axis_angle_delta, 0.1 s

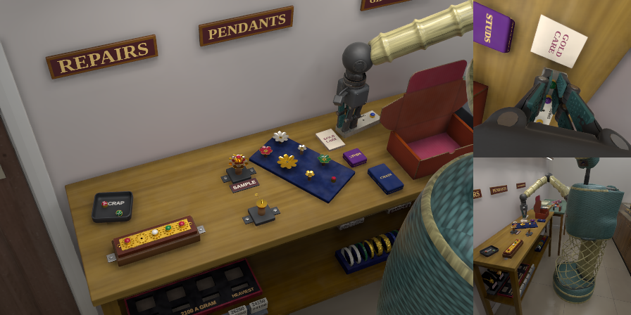R 593 -431 38, 0 0 -100, 96 -29 0, 11. Base. Camera -14 702 1095, 49 -52 -70, -73 -68 -1

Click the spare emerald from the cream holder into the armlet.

position: 0.0 0.0 0.2; gripper: 0.0
base: 0.0 0.0 0.0
